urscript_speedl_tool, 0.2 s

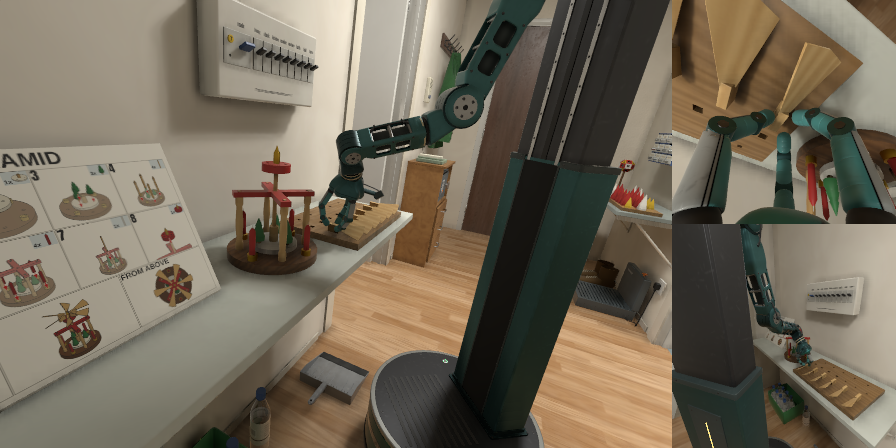R 24 300 896, -22 97 12, -47 0 -89, 25, tips 0 -22 152, 18 10 153, -18 10 153. Base. Camera 1112, 3 32 95, 100 -9 0

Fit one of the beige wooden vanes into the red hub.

speedl(in_tool([0.005, 0.000, 0.022, 0.00, 0.00, 0.00]), a=5)
rq_move(228)
set_thumb([0.000, 0.012, 0.000])
set_index([-0.014, -0.008, 0.000])
set_middle([0.012, -0.007, 0.000])
set_base([0.000, 0.000, 0.00])
